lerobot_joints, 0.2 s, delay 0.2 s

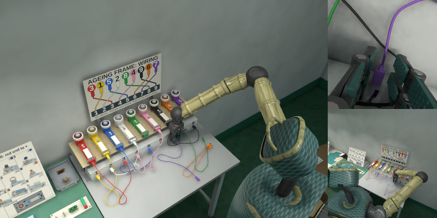R joints 113 39 41 101 100 54 -117, 764 -259 52, 5 -2 -100, 20 98 -1, 29. Torso joints 667. Camera -10 711 1464, 49 -54 -68, -73 -68 2
{"j1.pos": 113.0, "j2.pos": 39.2, "j3.pos": 41.2, "j4.pos": 100.7, "j5.pos": 100.1, "j6.pos": 53.8, "j7.pos": -116.7, "grip.pos": 26, "t1.pos": 667.1}

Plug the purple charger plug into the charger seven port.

{"j1.pos": 115.0, "j2.pos": 38.6, "j3.pos": 41.8, "j4.pos": 103.0, "j5.pos": 100.8, "j6.pos": 55.1, "j7.pos": -114.7, "grip.pos": 26, "t1.pos": 667.1}
